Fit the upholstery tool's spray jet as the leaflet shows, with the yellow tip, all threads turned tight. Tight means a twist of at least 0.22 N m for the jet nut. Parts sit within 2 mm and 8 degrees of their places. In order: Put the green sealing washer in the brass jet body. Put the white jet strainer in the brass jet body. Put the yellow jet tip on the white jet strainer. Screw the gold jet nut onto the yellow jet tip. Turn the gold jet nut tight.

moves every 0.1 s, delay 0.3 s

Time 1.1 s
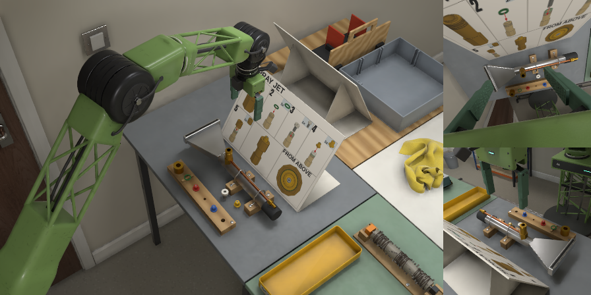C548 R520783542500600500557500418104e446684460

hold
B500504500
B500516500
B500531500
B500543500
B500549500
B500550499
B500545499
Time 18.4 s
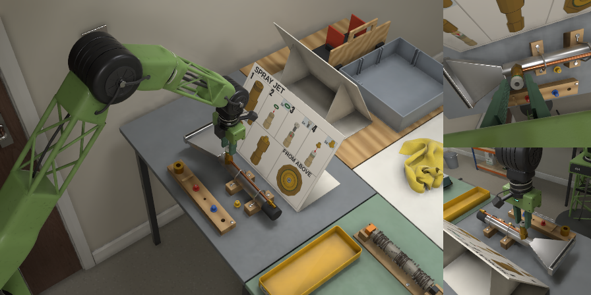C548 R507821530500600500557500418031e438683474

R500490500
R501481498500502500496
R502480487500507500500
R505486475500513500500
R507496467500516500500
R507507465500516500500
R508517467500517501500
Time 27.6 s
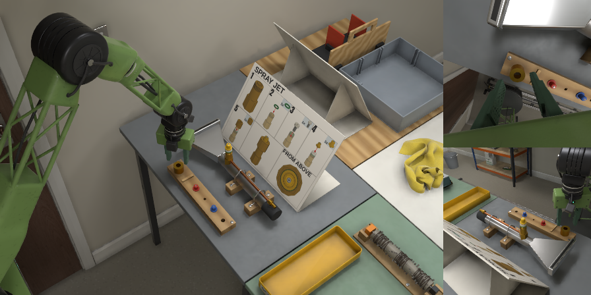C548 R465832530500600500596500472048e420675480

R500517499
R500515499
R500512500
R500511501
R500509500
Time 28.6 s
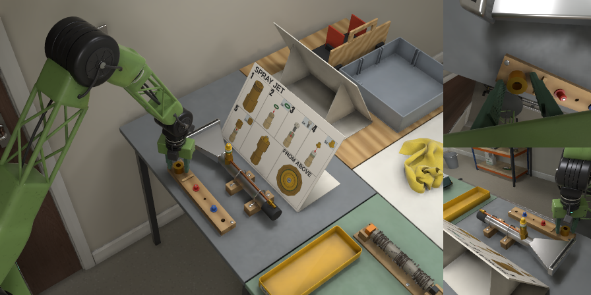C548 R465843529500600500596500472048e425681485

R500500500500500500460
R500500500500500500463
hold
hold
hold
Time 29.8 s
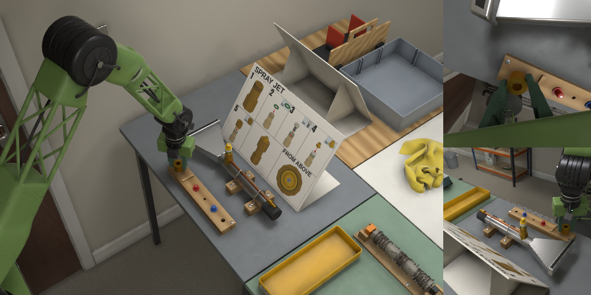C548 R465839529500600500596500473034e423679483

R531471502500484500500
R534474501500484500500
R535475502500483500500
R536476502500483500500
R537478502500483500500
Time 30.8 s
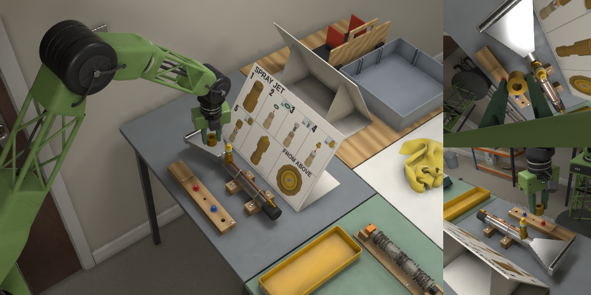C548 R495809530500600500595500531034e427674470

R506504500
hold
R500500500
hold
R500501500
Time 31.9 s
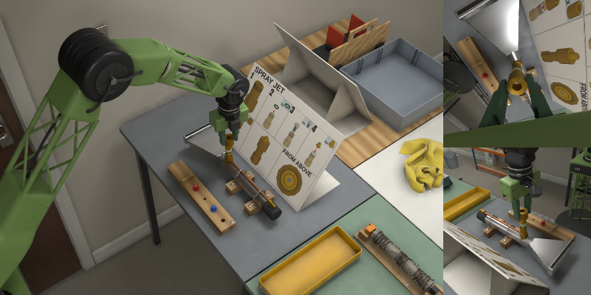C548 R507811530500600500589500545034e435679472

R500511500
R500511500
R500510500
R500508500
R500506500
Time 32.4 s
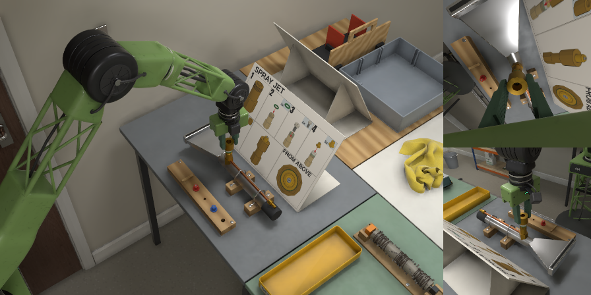C548 R507816530500600499589500545034e437681473

R500505500
hold
hold
R499502500500517500500
R499502500500534500500
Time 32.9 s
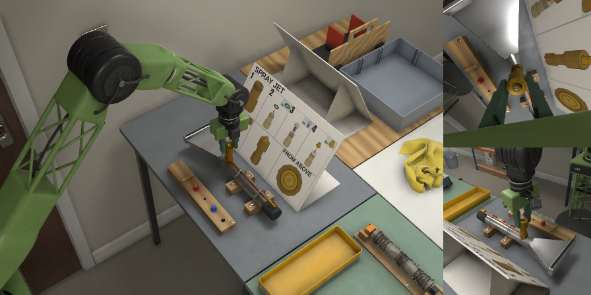C548 R507820530500600500589500545034e438683474

R499502500500540500500
R499502500500540500500
R499502500500540500500
R500502500500541500500
R500502500500541500500
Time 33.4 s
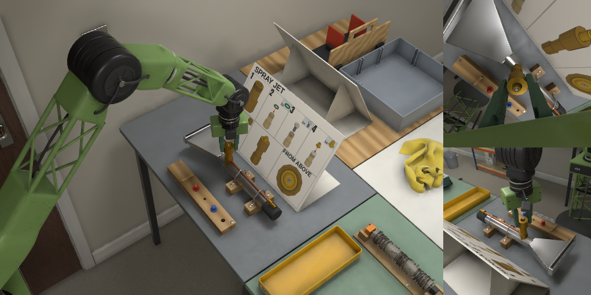C548 R507820530500600500600500506033e438683474

R499502500500541500500
R499502500500541500500
R499502500500541500500
R500502500500540500500
R500502500500540500500
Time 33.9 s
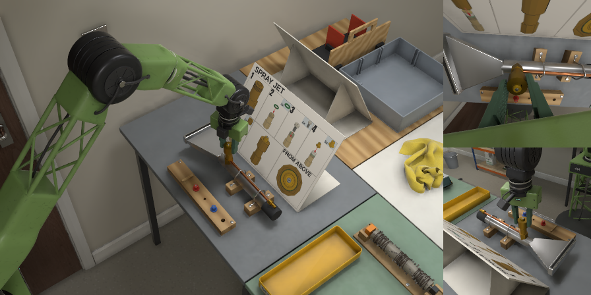C548 R507820530500600500575500434033e438683474

R499502500500541500500
R499502500500541500500
R499502500500541500500
R500502500500541500500
R500502500500541500500
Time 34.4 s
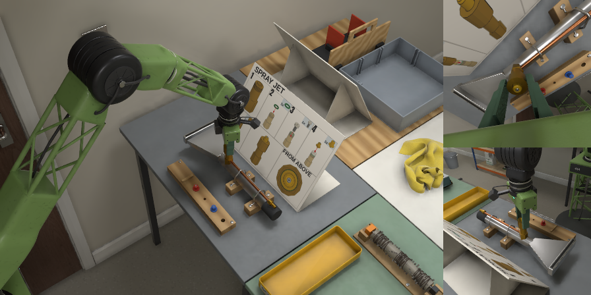C548 R507820530500600500508500400033e438683474

R500502500500540500500
R499502500500540500500
R499502500500541500500
R500502500499541500500
R500502500499541500500
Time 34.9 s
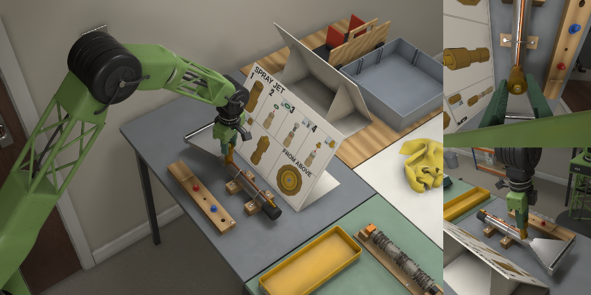C548 R507820530500600500436500423033e438683474

R499502500500541500500
R499502500500541500500
R500502500500540500500
R500502500500540500500
R500502500500540500500
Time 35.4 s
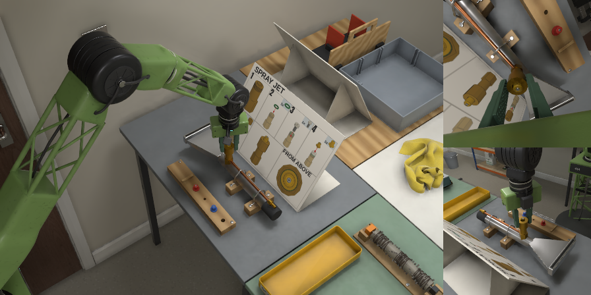C548 R507820530500600500400500491033e438683474

R500502500500529500500
R500502500500512500500
hold
hold
R500502500500501500510
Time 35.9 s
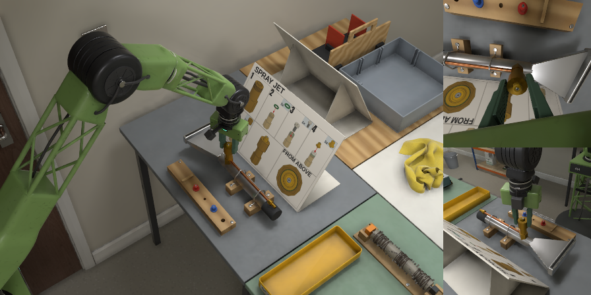C548 R507820530500600500418500557033e438683474

R500502500500501500509
hold
hold
R500499500500495500500
R500500500500479500500
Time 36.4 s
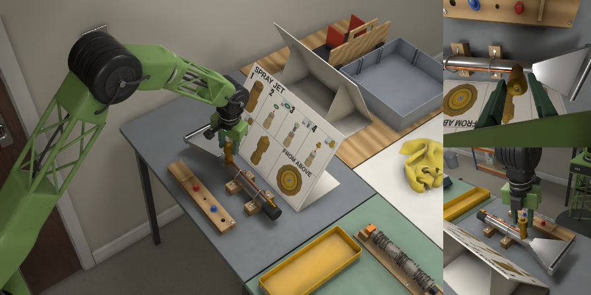C548 R507821530500600500419500559043e438683474

R500500500500466500500
R500500500500461500500
R500500500500460500500
R500500500500461500500
R500500500500461500500
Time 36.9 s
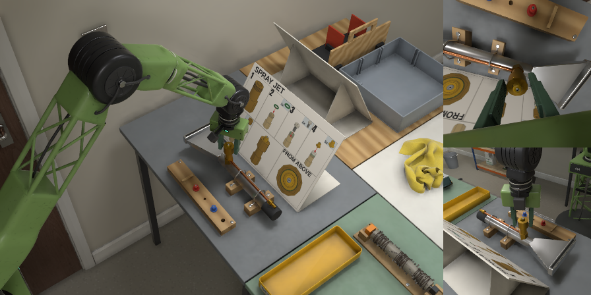C548 R507821530500600500406500533043e438683474

R500500500500460500500
R500500500500460500500
R500500500500461500500
R500500500500461500500
R500500500500460500500
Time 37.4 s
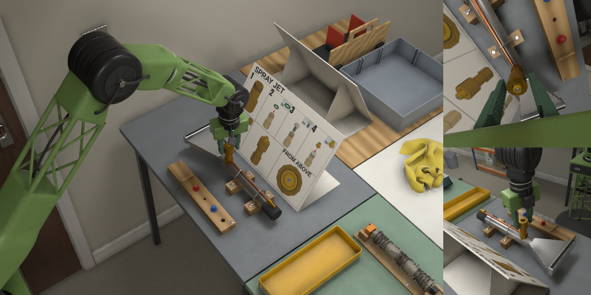C548 R507821530500600500409500458043e438683474

R500500500500460501500
R500500500500461501500
R500500500500461500500
R500500500500461500500
R500500500500461500500
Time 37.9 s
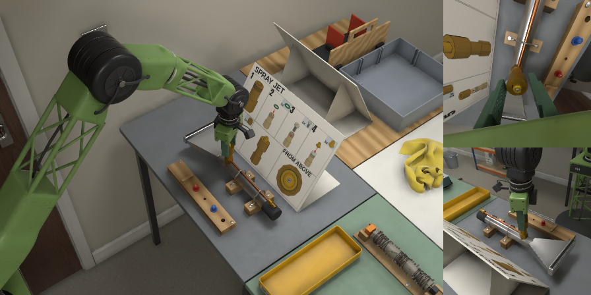C548 R507821530500600500464500407043e438683474

R500500500500460500500
R499499500500460500500
R500500500500461500500
R500500500500461500500
R500500500500460500500
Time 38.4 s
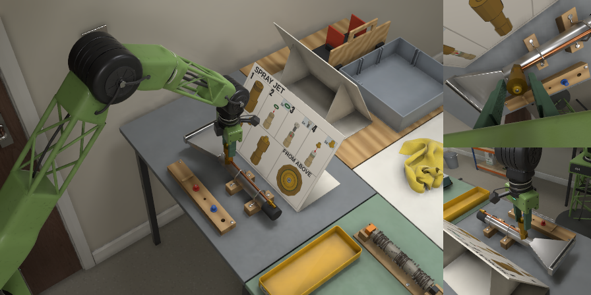C548 R507821530500600500539500408043e438683474

R500500500500460500500
R500500500500461500500
R500500500500461500500
R500500500500460500500
R500500500500460500500
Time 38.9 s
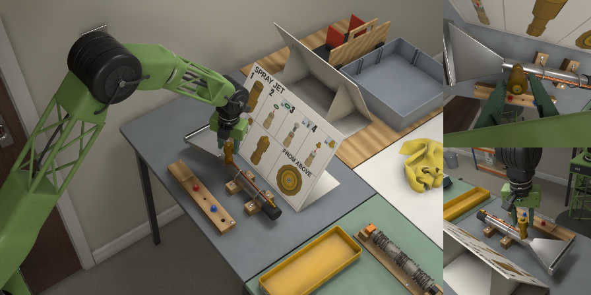C548 R507821530500600500592500461043e438683474

R500500500500461500500
R500500500500461500500
R500500500500461500500
R500499500500461500500
R500500500500460500500
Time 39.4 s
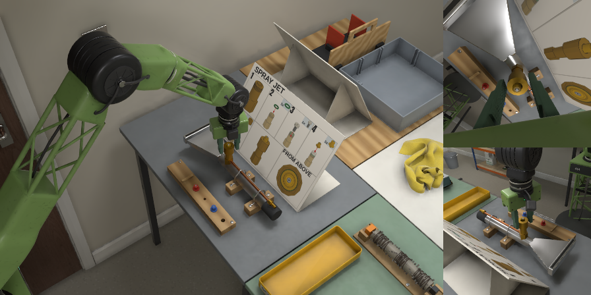C548 R507820530500600500593500536043e438683474

R500500500500460500500
R500500500500461500500
R500500500500461500500
R500500500500460500500
R500500500500460500500
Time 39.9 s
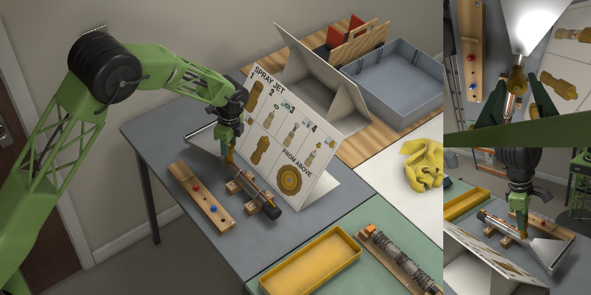C548 R507820530500600500542500591043e438683474

R500500500500462500500
R500500500500475500500
R500500500500490500500
hold
R500500500500501500460
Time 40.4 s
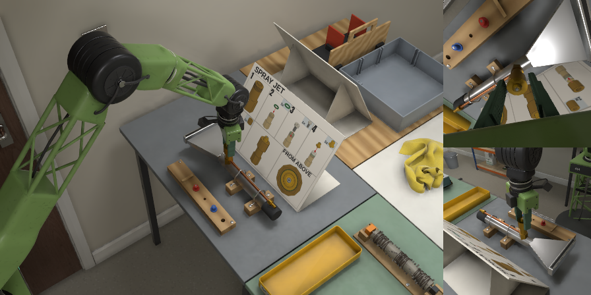C548 R507820530500600500467500595043e438683474

R500500500500501500460
R500500500500500500460
hold
R500500500500501500500
R500500500500514500500
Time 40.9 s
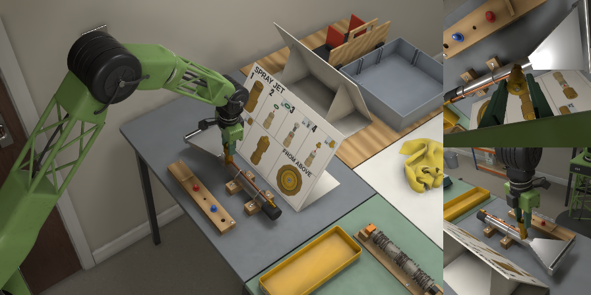C548 R507820530500600500460500591033e438683474

R500500500500530500500
R500500500500538500500
R500500500500540500500
R500500500500539500500
R500500500500539500500
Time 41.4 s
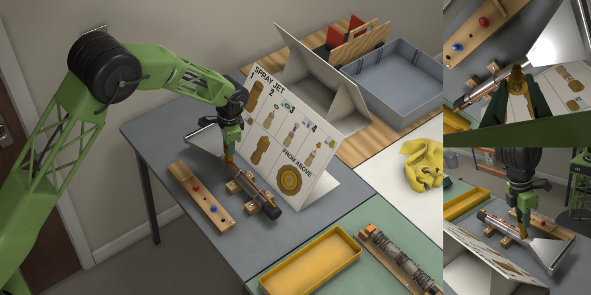C548 R507820530500600500481500598033e438683474

R500500500500540500500
R500500500500540500500
R500500500500539500500
R500500500500539500500
R500500499500540500500
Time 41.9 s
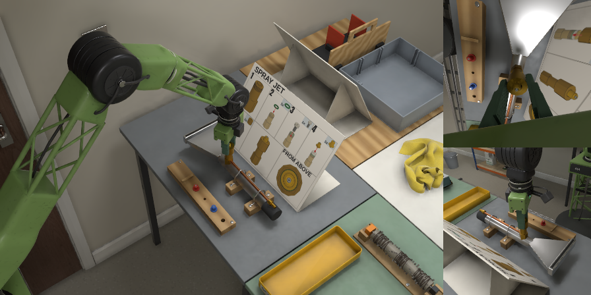C548 R507820530500600500555500583033e438683474

R500500499500540500500
R500500499500540500500
R500500499500540500500
R500500499500539500500
R499500499500539500500
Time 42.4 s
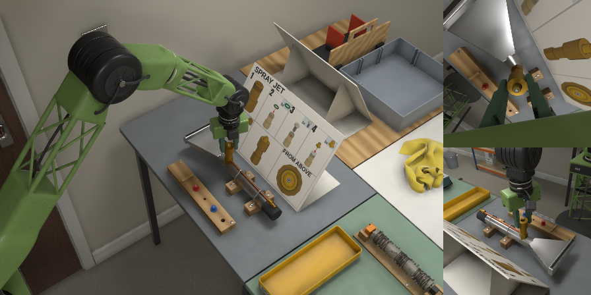C548 R507821530500600500598500522033e438683474

R499500499500540500500
R499500499500540500500
R499500499500539500500
R499500499500539500500
R499500499500540500500
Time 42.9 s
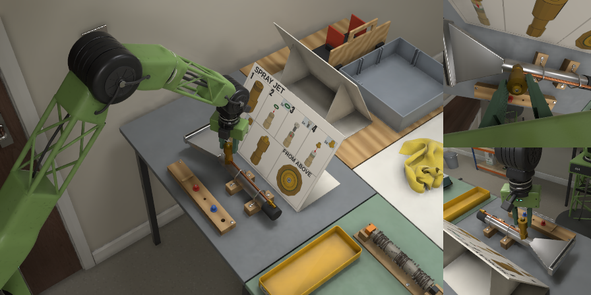C548 R507821530500600500585500447033e438683474

R499500499500540500500
R499500499500539500500
R499500500500539500500
R499500500500540500500
R499500500500540500500
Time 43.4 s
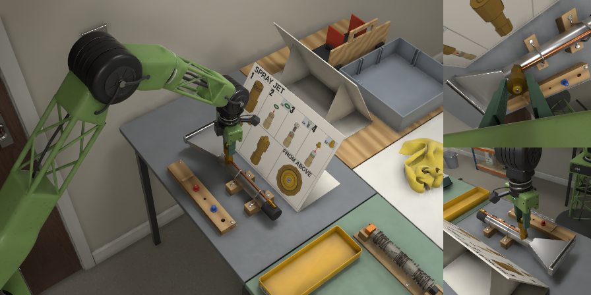C548 R507821530500600500524500403033e438683474

R499500500500539500500
R499500500500539500500
R499500500500540500500
R499500500500540500500
R499500500500540500500
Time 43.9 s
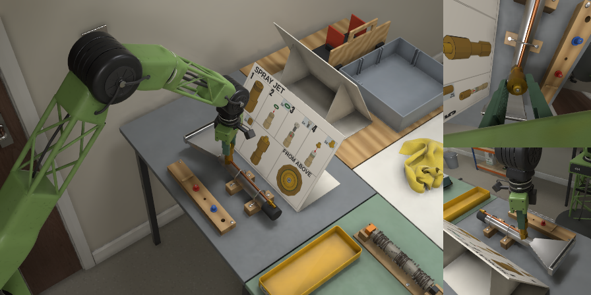C548 R507821530500600500450500413033e438683474

R499500500500539500500
R499500501500539500500
R499500501500540500500
R500500501500540500500
R500500500500539500500
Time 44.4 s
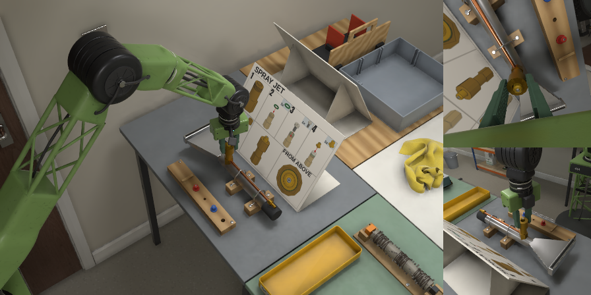C548 R507821530500600500404500472033e438683474

R500500501500539500500
R500500501500532500500
R500500501500516500500
hold
hold
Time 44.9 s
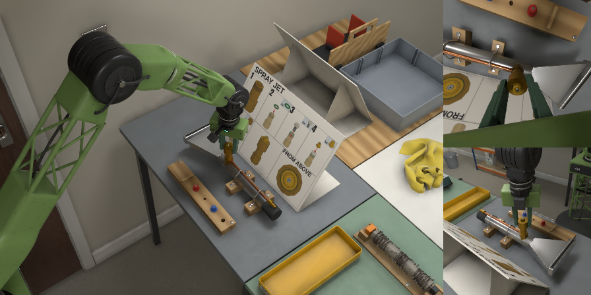C548 R507821530500600500412500547033e438683474

R500500501500500500510
hold
R500500500
hold
R500500500500497500500
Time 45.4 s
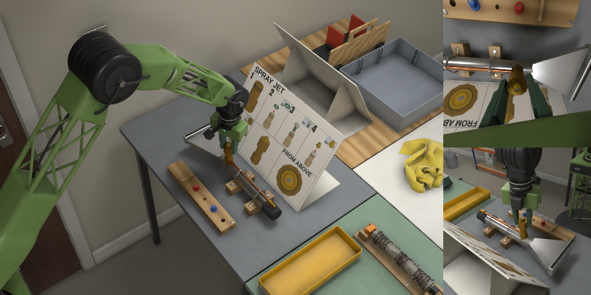C548 R507821530500600500420500559034e438683474

R500500500500484500500
R500500500500469500500
R500500500500462500500
R500500500500461500500
R500500500500460500500
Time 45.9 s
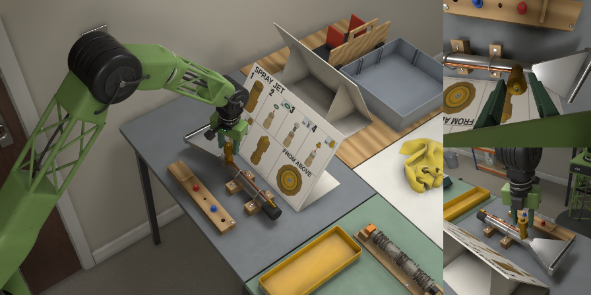C548 R507821530500600500414500550043e438683474

R500500500500460500500
R500500500500461500500
R500500500500461500500
R500500500500460500500
R500500500500460500500
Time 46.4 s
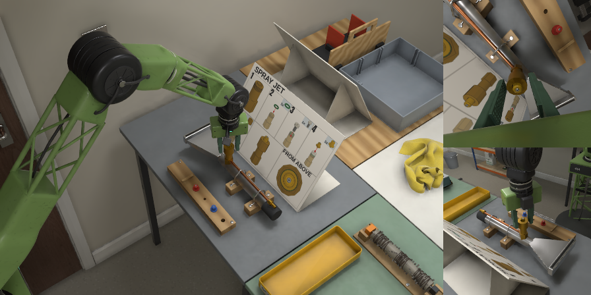C548 R507821530500600500403500477043e438683474

R500500500500461500500
R500500500500461501500
R500500500500461501500
R500500500500460500500
R500500500500460500500
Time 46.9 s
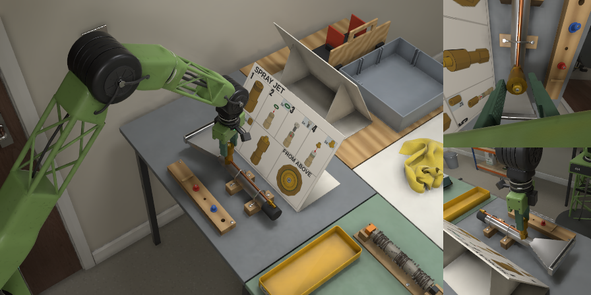C548 R507821530500600500446500416043e438683474

R500500500500461500500
R500500500500461500500
R500500500500460500500
R500500500500460500500
R500500500500461500500
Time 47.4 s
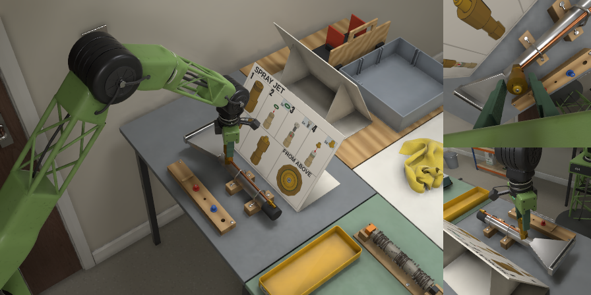C548 R507821530500600500520500402043e438683474

R500500500500461500500
R500500500500461500500
R500500500500460500500
R500500500500460500500
R500501500500461500500
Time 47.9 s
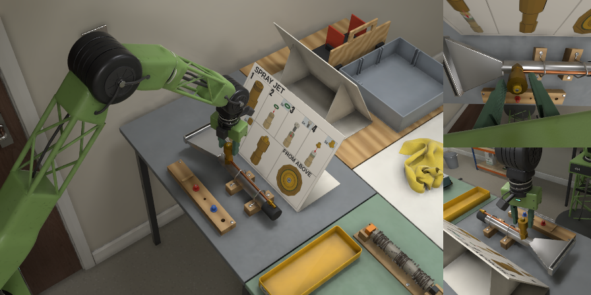C548 R507821530500600500583500444043e438683474

R500500500500461500500
R500499500500461500500
R500500500500460500500
R500500500500460500500
R500500500500461500500
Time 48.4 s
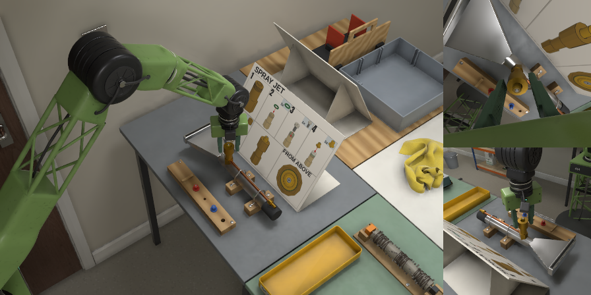C548 R507821530500600500599500517043e438683474

R500500500500461500500
R500500500500460500500
R500500500500460500500
R500500500500461500500
R500500500500461500500
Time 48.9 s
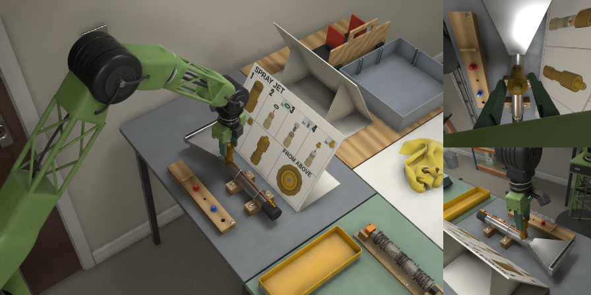C548 R507821530500600500559500581043e438683474

R500500500500461500500
R500500500500461500500
R500500500500469500500
R500500500500486500500
R500500500500497500500
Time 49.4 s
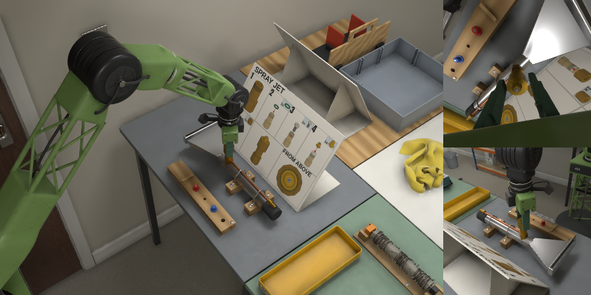C548 R507821530500600500486500599043e438683474

hold
R500500500500500500460
R500500500500500500460
R500500500500501500460
R500500500500501500466
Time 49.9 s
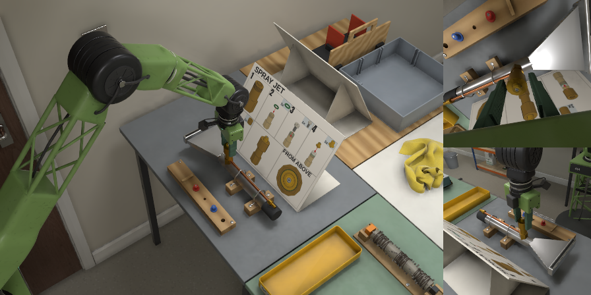C548 R507821530500600500459500591043e438683474

hold
hold
R500500500500509500500
R500500500500525500500
R500500500500536500500
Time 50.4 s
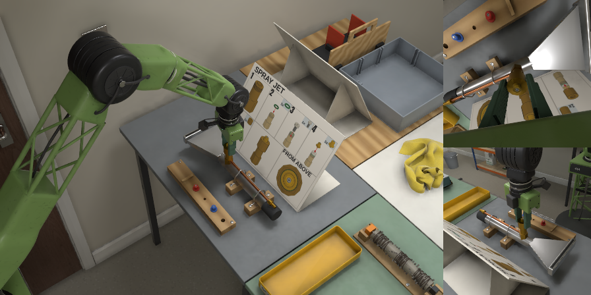C548 R507821530500600500460500592033e438683474

R500500500500539500500
R500500500500540500500
R500500500500540500500
R500500500500539500500
R500500500500539500500
